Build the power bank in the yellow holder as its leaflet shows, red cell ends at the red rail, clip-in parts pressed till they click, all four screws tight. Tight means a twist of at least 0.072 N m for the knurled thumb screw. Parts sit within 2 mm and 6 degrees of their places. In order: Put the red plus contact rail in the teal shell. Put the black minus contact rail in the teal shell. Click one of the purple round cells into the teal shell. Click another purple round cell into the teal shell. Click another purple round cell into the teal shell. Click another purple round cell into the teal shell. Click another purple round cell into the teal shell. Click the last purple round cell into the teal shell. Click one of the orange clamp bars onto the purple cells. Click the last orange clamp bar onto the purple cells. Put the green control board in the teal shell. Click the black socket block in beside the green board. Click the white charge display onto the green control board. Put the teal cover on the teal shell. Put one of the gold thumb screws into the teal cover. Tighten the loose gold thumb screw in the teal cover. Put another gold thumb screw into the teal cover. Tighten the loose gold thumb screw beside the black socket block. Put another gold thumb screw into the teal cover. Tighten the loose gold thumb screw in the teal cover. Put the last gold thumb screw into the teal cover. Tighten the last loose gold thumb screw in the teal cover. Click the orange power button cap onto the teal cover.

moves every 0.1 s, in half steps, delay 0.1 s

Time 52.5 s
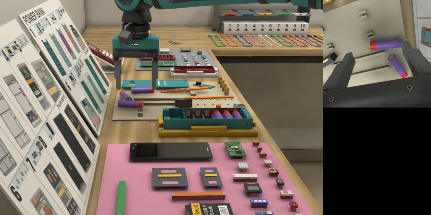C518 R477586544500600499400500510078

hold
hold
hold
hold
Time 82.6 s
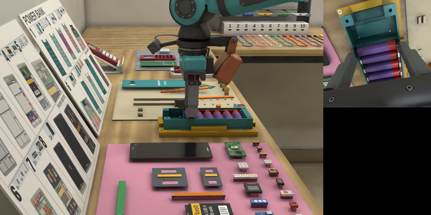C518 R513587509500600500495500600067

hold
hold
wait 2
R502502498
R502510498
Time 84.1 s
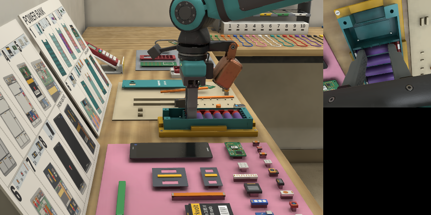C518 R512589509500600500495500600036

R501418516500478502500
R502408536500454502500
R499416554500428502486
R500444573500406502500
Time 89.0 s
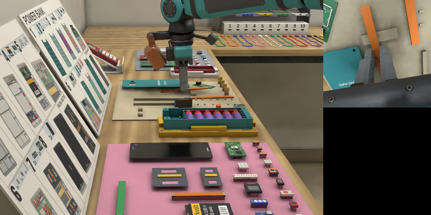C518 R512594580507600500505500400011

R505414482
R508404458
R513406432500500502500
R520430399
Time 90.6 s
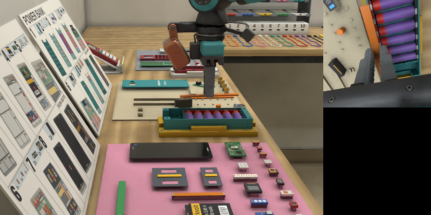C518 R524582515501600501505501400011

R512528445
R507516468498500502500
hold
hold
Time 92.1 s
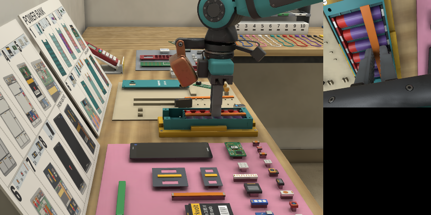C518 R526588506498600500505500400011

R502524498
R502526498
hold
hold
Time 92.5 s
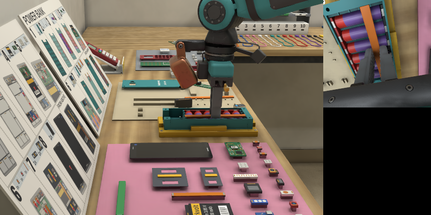C518 R526589506497600501505501400011

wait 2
R502516498
R502508498
R502502498
R502498498
hold
R502498498498500500510
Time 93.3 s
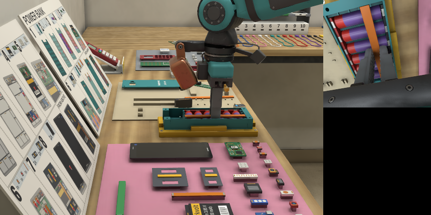C518 R526589506498600501505501400011

R502498498498500500507
hold
hold
hold
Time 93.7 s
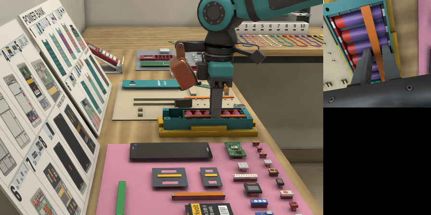C518 R526589506498600500505500400018

hold
R502484498
R502470500
R500446510
R497426522
R492420550502498500500
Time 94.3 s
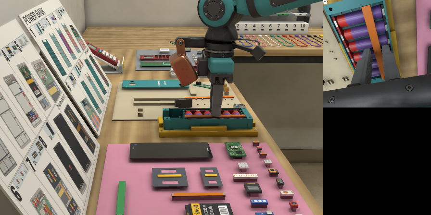C518 R526585507498600500505500400018

R489428576
R483454601500496498500
R480478621500496498500
R477498631500494498500
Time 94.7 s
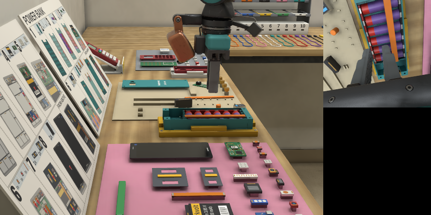C518 R524575518498600500506500400018

R478510639
R477514639502494498500
R477518639
R477524635502494498500
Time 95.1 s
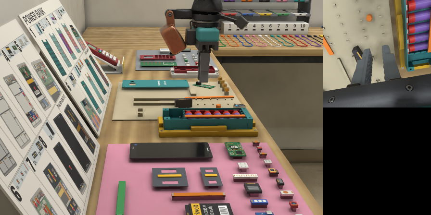C518 R520576539499600500509500400018

R479532627
R482540609500496500500
R487544589
R491540561500498500500
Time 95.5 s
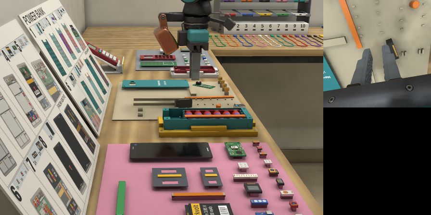C518 R516582558500600500511500401018

R496528540502498500500
R498516522
hold
hold
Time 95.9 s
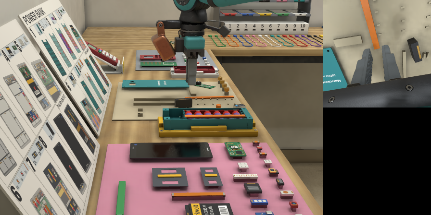C518 R515586565500600500512500401018

hold
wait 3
R502504496
R502512496
R502526496
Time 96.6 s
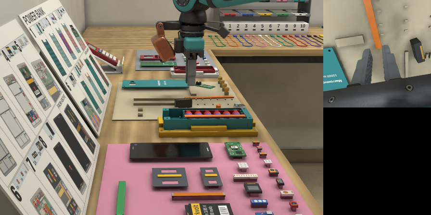C518 R515587565500600500512500401018

R500540496
R500548496
R500546498
R502532498
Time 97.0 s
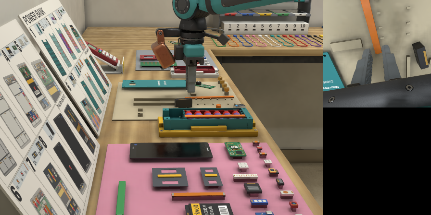C518 R515593565500600500512500401018

hold
hold
hold
R500498498500500500482
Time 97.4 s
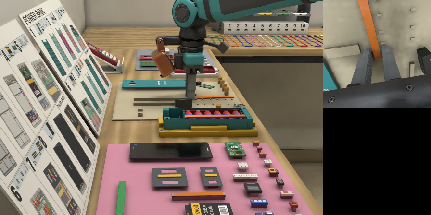C518 R515597565500600500512500401018

hold
hold
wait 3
R502486498
R502470498
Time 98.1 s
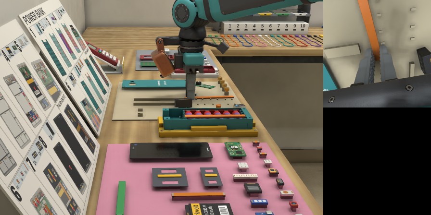C518 R515597565500600500512500401011

R502444496
R501422492
R501406478
R499402460
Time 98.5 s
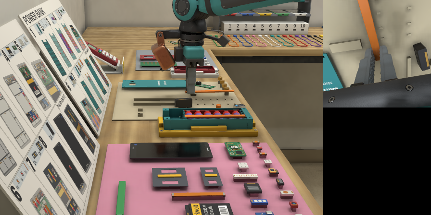C518 R515589565500600500512500401011

R498416431500502500500
R495436405500504500500
R494464380500506500500
R493488366500506500500
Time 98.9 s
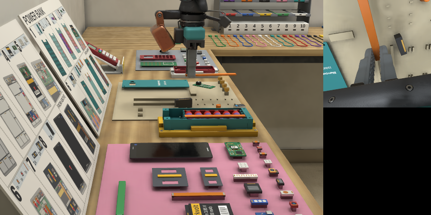C518 R514577552500600500511500401011

R495506359500506500500
R494514357500506500500
R494522359498506500500
R495528365
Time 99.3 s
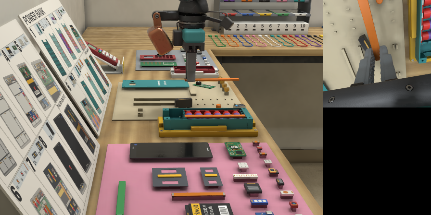C518 R513578534500600501508501400011

R496534383498504500500
R496536402500504500500
R498532428
R499524452
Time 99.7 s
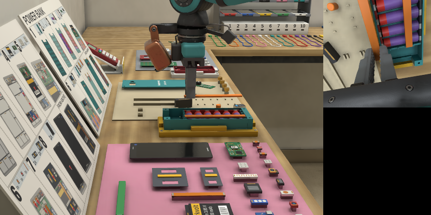C518 R512583517500600500505500400011

R501512472
R501504486
hold
hold
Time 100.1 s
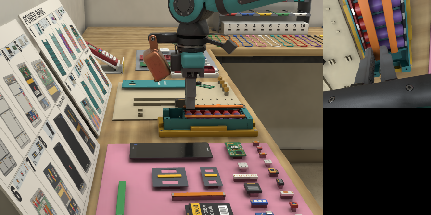C518 R512586512500600500505500400011

hold
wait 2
R502498500500500502500
R502500500500500504500
R502504500
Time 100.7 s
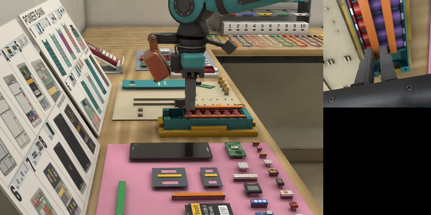C518 R512586512499600500505500400011

R502508500
R502510500
R502508500
R502506498
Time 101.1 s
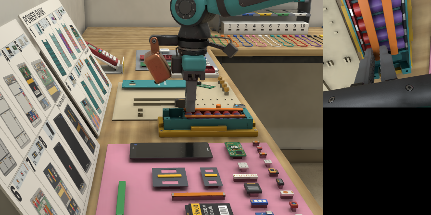C518 R512588512499600500505500400011

R502506498
hold
R500502498500500500510
R500498498500500500507
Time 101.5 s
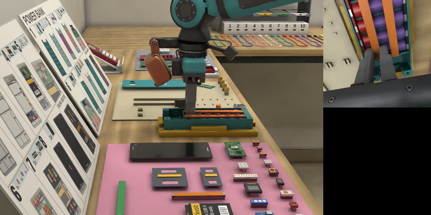C518 R512589512499600500505500400012

hold
hold
R504498498
R512496499
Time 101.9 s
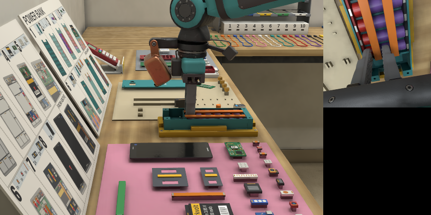C518 R512589512499600500505500400018

R522494499
R536492500
R550490500500500498500
R558488501
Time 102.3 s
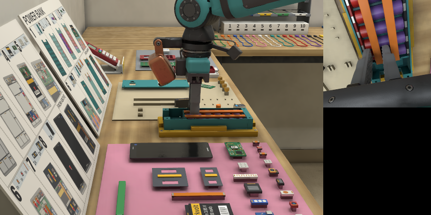C518 R516588512499600500505500400018

R558486501
R550490498500500498500
R538492500
R524494499
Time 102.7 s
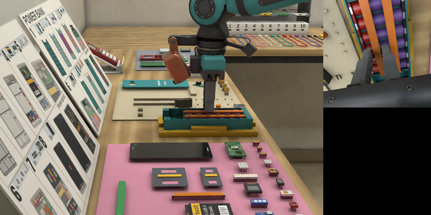C518 R524587513500600500505500400018

hold
hold
hold
R502496498500500500482
hold
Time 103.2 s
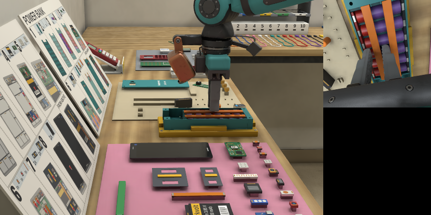C518 R526587513500600500505500400012

hold
hold
R502502498
R502510498
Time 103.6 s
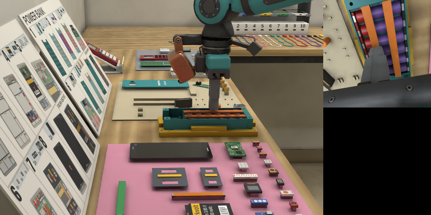C518 R526587513500600500505500400000

R502518498
R500524498
R500520498
R500522498
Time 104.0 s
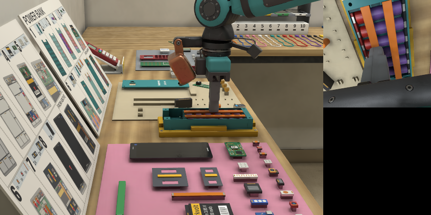C518 R526588513500600500505500400000

hold
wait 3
R502506498
R502490500
R502462510500498500500
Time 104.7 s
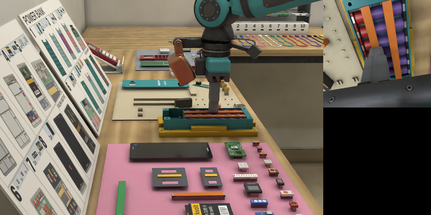C518 R526588513500600500505500400000

R501432522500494500500
R502412550500486500500
R500418576500478500522
R498444606500468500500
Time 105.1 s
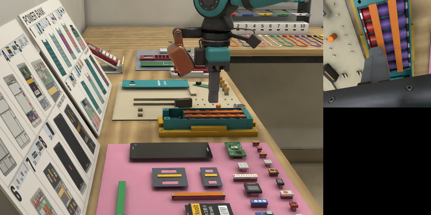C518 R526579517500600500509500400000

R497470628500462500500
R498490641500458500500
R499502647502458500500
R499508648502458500500
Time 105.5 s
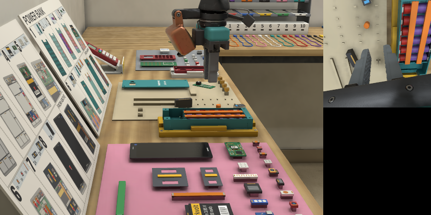C518 R525575536500600499528499404022

R501510649502458501500
R499512649502456501500
R499512650502456501500
R499512650502456501500
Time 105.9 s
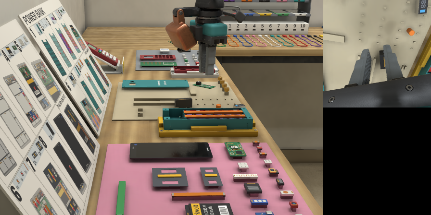C518 R524577559500600500549500413022

R499512651500456500500
R498516646501458498500
R498524640501460498500
R499534623503464500500
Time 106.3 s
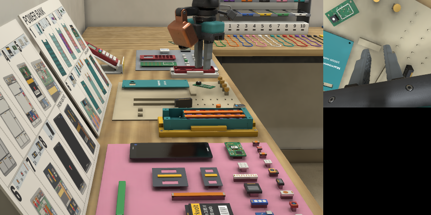C518 R524579582500600499568500426022

R499538602501470501500
R501536574501478501500
R501528547
R502516524
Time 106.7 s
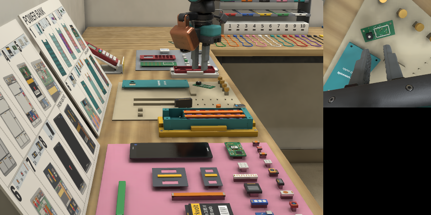C518 R523586599500600500579500438022

R501506512502496499500
hold
hold
R502498499500500500500
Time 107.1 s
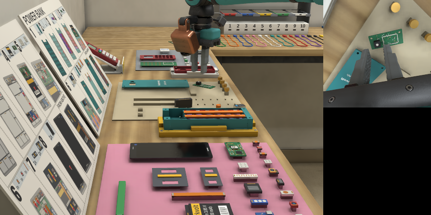C518 R523587600500600500580500440022

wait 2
R502502496
R502508496
R501522494
R502534496
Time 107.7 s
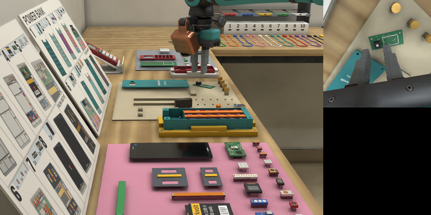C518 R523588600500600500580500440022

R500542497
R502540499
R502528499
hold
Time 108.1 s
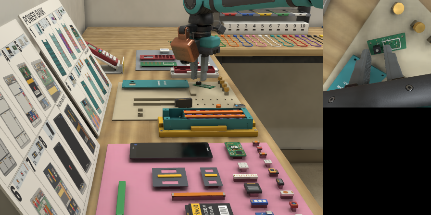C518 R523594600500600500580500440022

hold
hold
R500496497500500500478
hold
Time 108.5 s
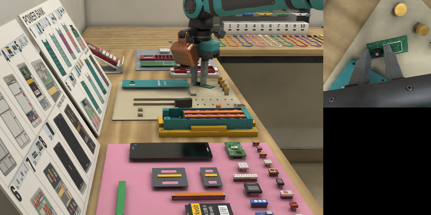C518 R523596600500600500580500440022

hold
hold
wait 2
R502484499
R503470498
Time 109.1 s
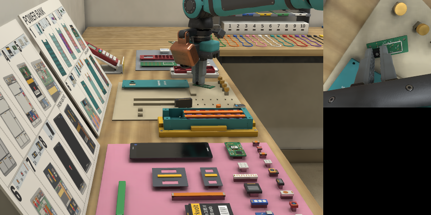C518 R523595600500600500580500440011

R502444496501502502500
R500420490
R496404475500508500500
R490400455500512500500
